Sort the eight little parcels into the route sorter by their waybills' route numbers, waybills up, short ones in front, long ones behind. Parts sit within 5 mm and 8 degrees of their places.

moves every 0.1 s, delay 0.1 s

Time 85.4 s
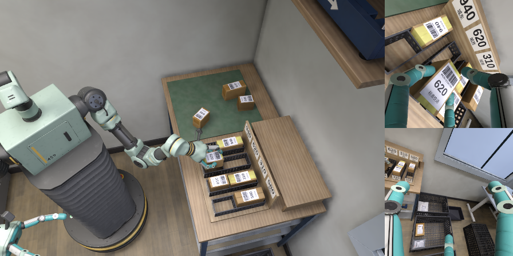C556 R403707290593535490487505401142t500418647i571541647m429541647e304735273 L526788404572567517565426515055t500534647i532483647m468483647e440800411

Lm526504492
L499501501
Li473504492
Li473504491m527504491
Li472504491m528504491
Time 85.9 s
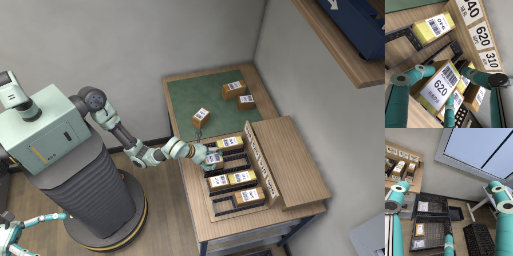C556 R403707290593535490487505401142t500418647i571541647m429541647e304735273 L526789403572567517566426515055t500534647i532483647m468483647e439801411

hold
Li471504491
L500498503i471505490m529504490
L501498503i470505490
Lm530504490
Lm530504489
Li469505489m531504489
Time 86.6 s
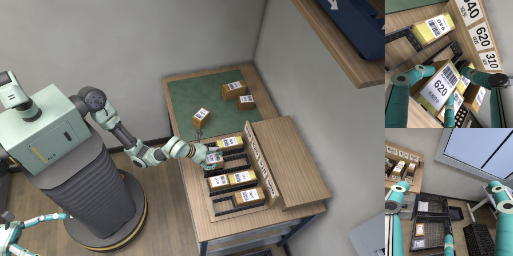C556 R403707290593535490487505401142t500418647i571541647m429541647e304735273 L526789404572567517566426515055t500534647i532483647m468483647e440801412

hold
Li468505489
Lm532505488
L500501502
L502503502499501500500i467505488m533505488
L502507502m533505487
L501510502i466505488m534505487
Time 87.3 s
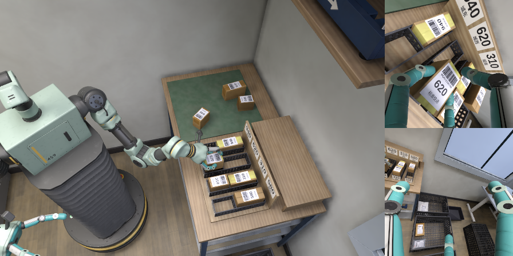C556 R403707290593535490487505401142t500418647i571541647m429541647e304735273 L527790404572567516566426515055t500534647i532483647m468483647e440801413

L500515502
L500520502i465506487
L500524501m535505486
L499527501
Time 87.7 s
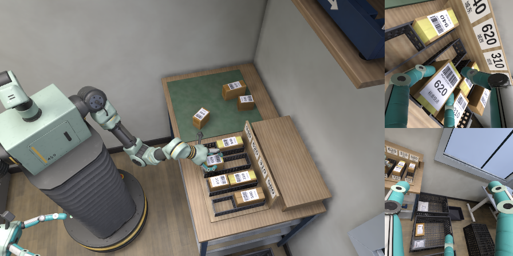C556 R403707290593535490487505401142t500418647i571541647m429541647e304735273 L527796404572567516566426515055t500534647i532483647m468483647e437804415

L499525500i464506486
L499522501t500502500i466505487m534504486
L500516501t500508500i471501489m529501488
L499511501t500508500i472500489m528500488
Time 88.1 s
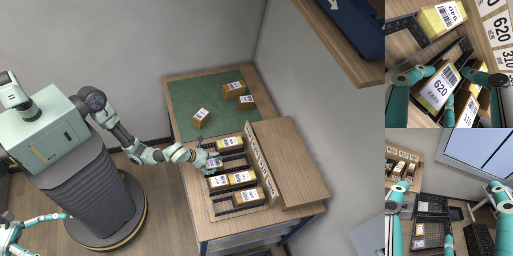C556 R403707290593535490487505401142t500418647i571541647m429541647e304735273 L527804404572567516566426515057t500537647i532483647m468482647e433806418

Li473500489m527500489
L499502501i473501490
Li474501491m526502491
Li475501492m525502492
Li476500492
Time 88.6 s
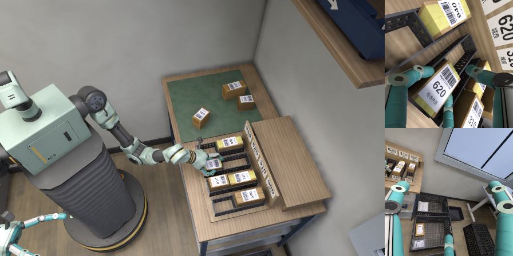C556 R403707290593535490487505401142t500418647i571541647m429541647e304735273 L527805404572567516566426515062t500542647i532481646m468480645e433807419

Lm524501493
Li477500493m523501493
Lt500506500i483496495m517498495
Li485495496m515497496
Li487495496m514497497
Li489495497m512497497
Li490494498m511496498
Li492494499m509496499
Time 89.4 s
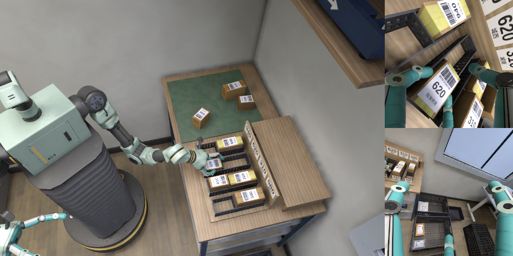C556 R403707290593535490487505401142t500418647i571541647m429541647e304735273 L527805404573567516565426515070t500548647i533477645m467477646e433807419

Li493494499m507496499
Li495494499m505496499
Li497494500m504496500
Li498494500m503496500
Li500494501m501495501
Li501494501m500495501
Li503493501m498495501
Li504493501m497495500
Li506493501m495495500
L500502501499500501500i507493501m494495500
Li509493501m493495501
Li510493501m493496501
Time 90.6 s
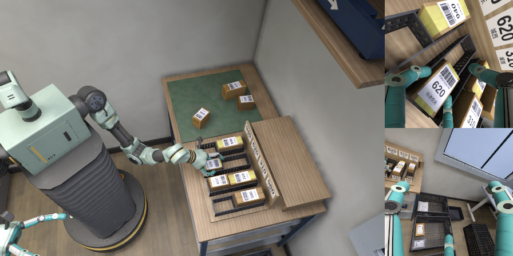C556 R403707290593535490487505401142t500418647i571541647m429541647e304735273 L527805404572567516566426515075t500548647i535477646m461473646e433806418

L500502501i510493501m496501500
Li511492501m499503500
L500498502i510493500m500503500
L500491502i500503500
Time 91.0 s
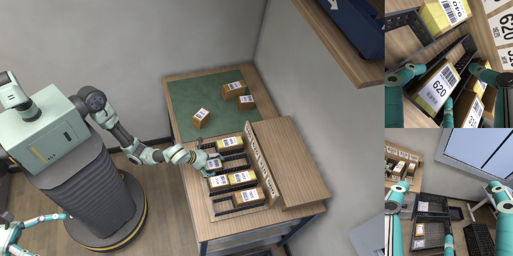C556 R403707290593535490487505401142t500418647i571541647m429541647e304735273 L527805404572568516566427515085t500548647i545470647m458475647e433807418

L499480504500499500500i497505500
L498470508500498500500i496505500
L496467523500494500500
L493471541500490500500
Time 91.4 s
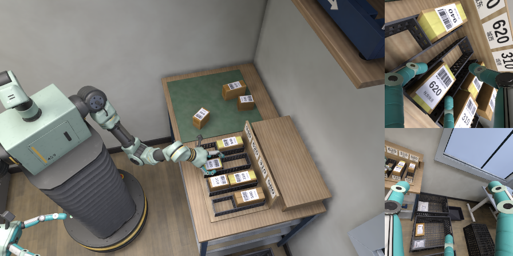C556 R403707290593535490487505401142t500418647i571541647m429541647e304735273 L526798406572568517566426516081t500548647i542475647m458475647e436805417

L490478557500485500500
L488485567500482500500
L487490571500481500500
L488493572500481500500
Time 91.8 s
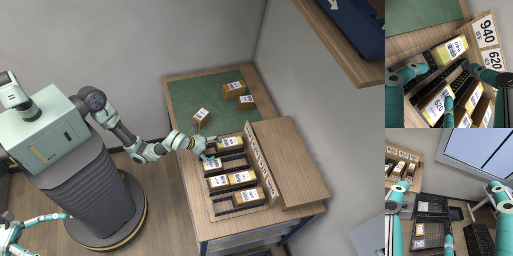C556 R403707290593535490487505401142t500418647i571541647m429541647e304735273 L523793425568568529562426527081t500548647i542476647m458475647e437805419

L488496573500481500500e505502522
L488497573501480500500e505502524
L487499573501480500500
L487499572501480500500
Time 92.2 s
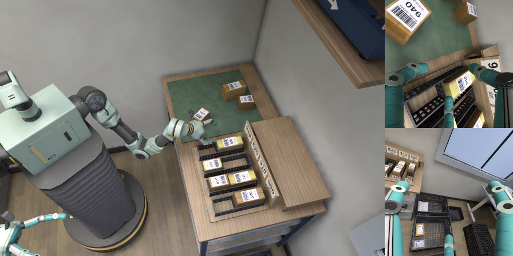C556 R403707290593535490487505401142t500418647i571541647m429541647e304735273 L519792448561567542555426539081t500548647i542476647m458475647e438805427

L488500571500481500500
L488500568500482500500
L490501560500484500500
L491501551500487500500
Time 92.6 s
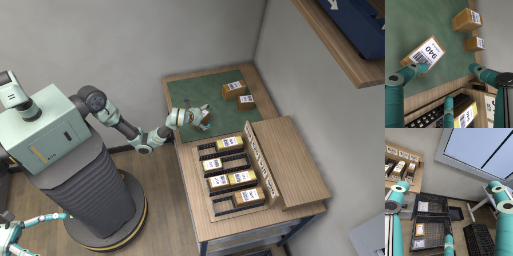C556 R403707290593535490487505401142t500418647i571541647m429541647e304735273 L515792469551567553546426549081t500548647i542476647m458475647e440805435

L493503538500490500500
L495503526
L497502515500496500500
L498501508
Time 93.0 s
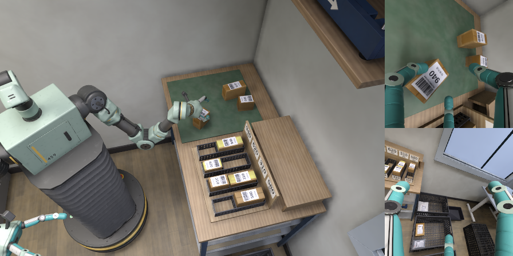C556 R403707290593535490487504401142t500418647i571541647m429541647e304735273 L514793479547568557542426553081t500548647i542476647m458475647e440806440

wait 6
L499499500
hold
hold
L499503500501500500500
L499508500
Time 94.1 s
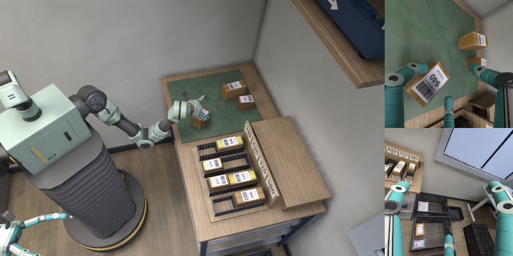C556 R403707290593535490487504401142t500418647i571541647m429541647e304735273 L513794480546567558541426553081t500548647i542476647m458475647e440806440

L499516500t500495499i494503499m505503499
L499521501t500497500i497502500m503502500
L499523501t500495500i496503500m504503500
L499522501500501500500t500492500i493504500m507504500
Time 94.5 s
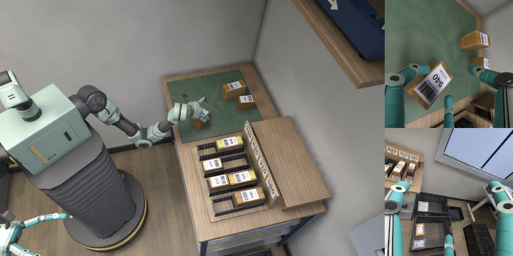C556 R403707290593535490487504401142t500418647i571541647m429541647e304735273 L513799480546567559541426553073t500544646i539478647m461477646e435808443

L499517500t500497500i496503500m504503500e488505510
L500512500t500487497i483509496m516509496
Lt500495500i496502500m504502500
Lt500497501i501498501m499498501
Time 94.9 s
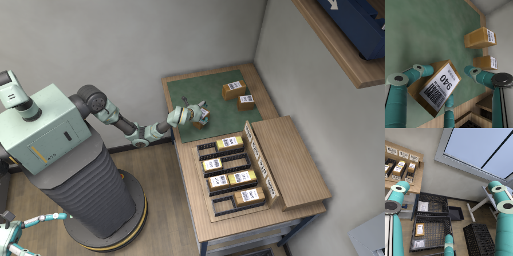C556 R403707290593535490487504401142t500418647i571541647m429541647e304735273 L513804480546567558542426552056t500534645i533483646m467483646e432809445

Lt500496499i487504497m512504497
Lt500485495i475512491m525512491
Lt500482493i470515487m529515488
Lt500491497i475510491m524510491
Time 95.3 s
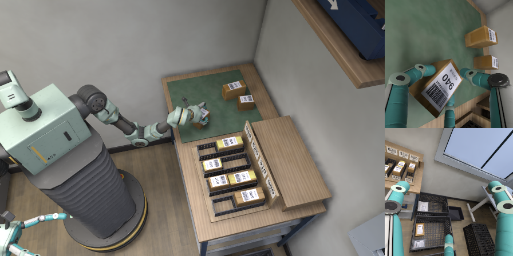C556 R403707290593535490487504401142t500418647i571541647m429541647e304735273 L514805480546567558542426552045t500523643i532488646m468487646e432809445

Lt500513505i497493501m502496501
Li497490502m502493502
L498498501t500512504i496491501m503493501
Li495495500m506495500
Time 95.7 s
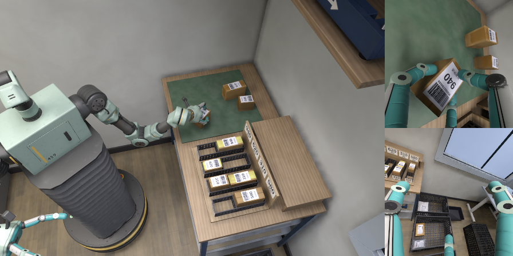C556 R403707290593535490487505401142t500418647i571541647m429541647e304735273 L514805480546567558542426552054t500531646i532484647m466485647e432809446

Li495496499m508496499
Li494497499m509496499
Li494498499m510497499
Li493499499m511497498
Lm511498498
Li492500499m512498498
L499497501i491500498m513499497
L499493501i491501498m514499497
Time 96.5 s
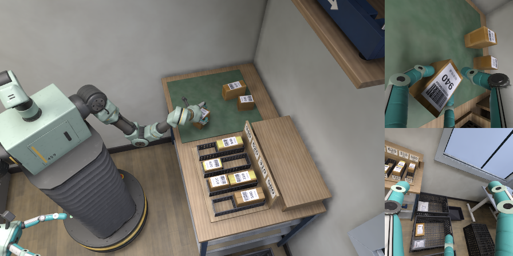C556 R403707290593535490487505401142t500418647i571541647m429541647e304735273 L513804480546567558542426552056t500533646i532481647m467482648e432809445

L499485499500501500500i490501498m514499497
L498475496500502500500i489502498m514501497
L497467485500507500500i487503497
L494464471500512500500i486503497m514504496
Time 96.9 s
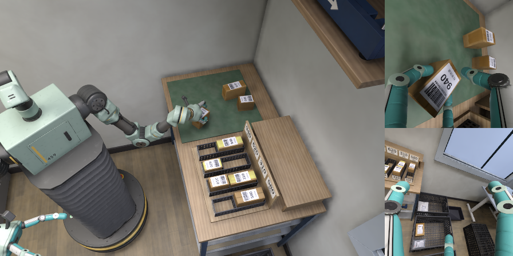C556 R403707290593535490487504401142t500418647i571541647m429541647e304735273 L513800479547567558542426552057t500533646i534480648m469479647e435808443

L491467456500517500500i485504497
L489473445500520500500i484504496m515505496
L489478439500522500500i484505496m515505496
L491482436500523500500i483505496m516506496
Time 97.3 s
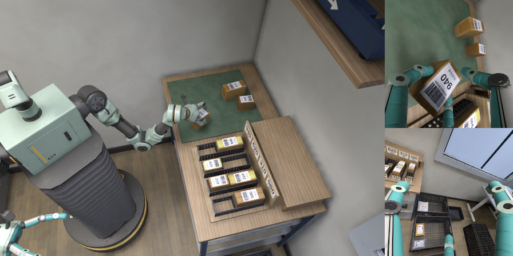C556 R403707290593535490487504401142t500418647i571541647m429541647e304735273 L511791465556567548551426543057t500533646i533481647m469480647e436807432

L495484436500523500500i482505495
L502483436500523500500i482505495m517505495
L511482441500522500500i481505495m517505495
L520482448500521500500i481505495m518505495
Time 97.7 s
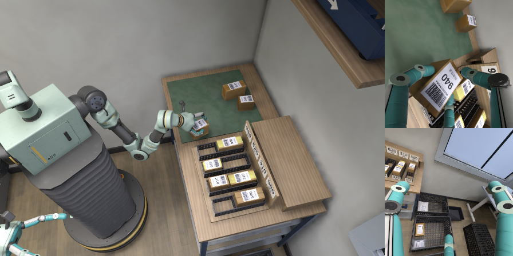C556 R403707290593535490487505401142t500418647i571541647m429541647e304735273 L511786445566567534560426529055t500533646i533482647m468482647e436805420

L525484457499518500500i480505495e520487492
L526488466499515500500i480505494m519504494
L521494477499510500500i479504494m520504494
L513500486500507500500i479504494
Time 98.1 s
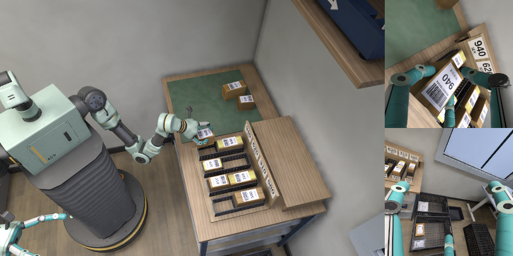C556 R403707290593535490487505401142t500418647i571541647m429541647e304735273 L518781431571567520565426518054t500533646i532483647m468483647e442802418

L506503493i478504494m521504494
hold
Li477504493m522504494
L500499501
